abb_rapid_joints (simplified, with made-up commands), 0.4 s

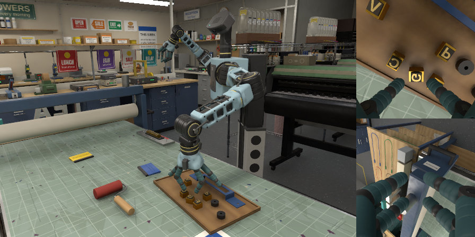R joints 148 80 -103 116 87 -107 -113, 420 -401 455, 52 -24 -82, -63 54 -56, 18, tips 19 -17 131, 19 17 131, -19 17 131, -19 -17 131. L joints 98 99 -118 70 100 -78 -58, 276 652 64, -6 -13 -99, -90 45 0, 112, tips 19 92 115, 19 -92 115, -19 -23 132, -19 23 132. Torso joints 725. Base. Camera 318 1440 514, 0 -97 -26, -100 1 -3
T_ROB_R: MoveAbsJ [147.9,80.5,-102.8,116.2,87.4,-107.1,-113.0], v10, fine, tool0;
T_ROB_R: g_MoveTo 18.2;
T_ROB_R: Set_thumb [18.6,-17.2,131.3];
T_ROB_R: Set_index [18.6,17.2,131.1];
T_ROB_R: Set_middle [-18.6,17.2,131.1];
T_ROB_R: Set_ring [-18.6,-16.5,130.8];
T_ROB_L: MoveAbsJ [98.3,99.5,-117.5,70.0,100.3,-77.9,-57.8], v10, fine, tool0;
T_ROB_L: g_MoveTo 111.7;
T_ROB_L: Set_thumb [18.6,92.1,115.2];
T_ROB_L: Set_index [18.6,-92.1,115.3];
T_ROB_L: Set_middle [-18.6,-22.7,131.7];
T_ROB_L: Set_ring [-18.6,23.0,131.5];
Set_torso [725.0];
Set_base [0.0,0.0,0.0];

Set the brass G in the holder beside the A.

T_ROB_R: g_MoveTo 18.1;
T_ROB_R: Set_thumb [18.6,-17.4,130.6];
T_ROB_R: Set_index [18.6,17.1,131.8];
T_ROB_R: Set_middle [-18.6,17.1,131.8];
T_ROB_R: Set_ring [-18.6,-15.7,130.2];
T_ROB_L: MoveAbsJ [96.1,96.5,-122.0,66.8,104.9,-72.7,-59.8], v60, fine, tool0;
T_ROB_L: Set_thumb [18.6,92.5,115.5];
T_ROB_L: Set_index [18.6,-92.1,114.6];
T_ROB_L: Set_middle [-18.6,-23.1,131.8];
T_ROB_L: Set_ring [-18.6,23.4,131.2];
Set_base [0.1,-0.1,0.0];
